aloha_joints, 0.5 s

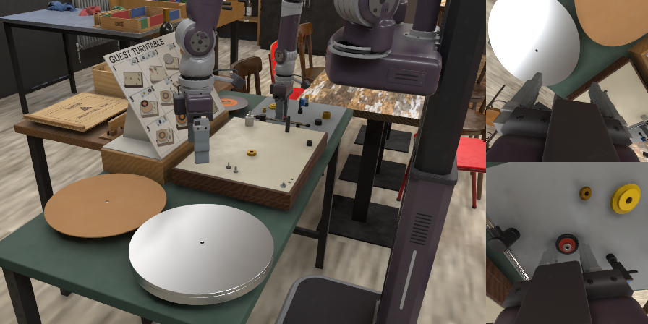R joints 23 59 46 70 3 5 -26, 373 -320 16, 0 0 -100, 0 -100 0, 43. L joints 41 39 16 109 1 16 -7, 332 424 212, 0 -1 -100, 57 -82 1, 94. Torso joints 886. Base. Camera -60 1171 608, 32 -83 -46, -93 -37 2
[0.718, 0.684, 0.280, 1.896, 0.022, 0.283, -0.128, 1.00, 0.404, 1.035, 0.805, 1.216, 0.057, 0.084, -0.461, 0.46, 0.886, 0.000, 0.000, 0.000]

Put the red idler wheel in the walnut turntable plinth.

[0.720, 0.681, 0.293, 1.887, 0.025, 0.282, -0.132, 1.00, 0.339, 0.784, 1.036, 1.190, 0.029, 0.130, -0.368, 0.35, 0.888, 0.000, 0.000, 0.000]
